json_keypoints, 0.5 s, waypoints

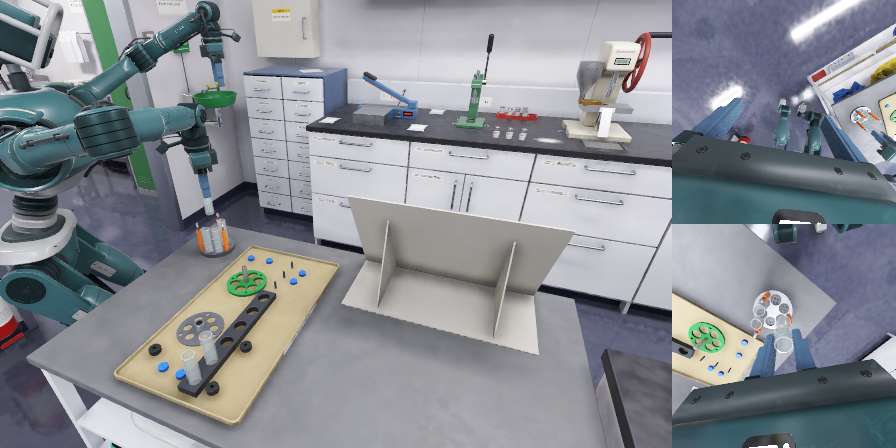R 405 -186 173, 0 0 -100, -6 100 0, 23. L 530 233 405, 0 0 -100, 0 -100 0, 110. Base. Camera 388 -1202 592, 33 81 -49, 92 -38 -2
{"right": {"points": [405.4, -186.1, 293.2, 406.3, -207.7, 173.2, 403.7, -164.6, 173.2]}, "left": {"points": [530.2, 233.2, 524.7, 530.4, 168.2, 404.8, 530.2, 298.2, 404.7]}, "base": [0.0, 0.0, 0.000]}

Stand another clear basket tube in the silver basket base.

{"right": {"points": [404.7, -187.1, 222.3, 406.5, -206.7, 102.3, 403.3, -167.7, 102.3]}, "left": {"points": [530.5, 233.1, 524.1, 530.6, 168.1, 404.1, 530.4, 298.1, 404.1]}, "base": [-0.2, -0.3, 0.000]}
